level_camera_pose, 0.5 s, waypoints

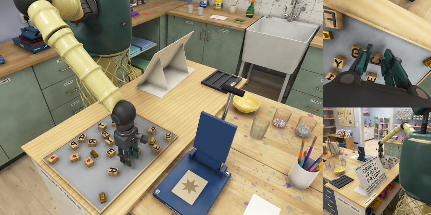R -131 719 589, 0 100 0, -55 0 -83, 33. Base. Camera 770, 0 62 79, 100 0 0
R467680397500600500445500417033 B500500500

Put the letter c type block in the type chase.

R473669404500600500451500413024
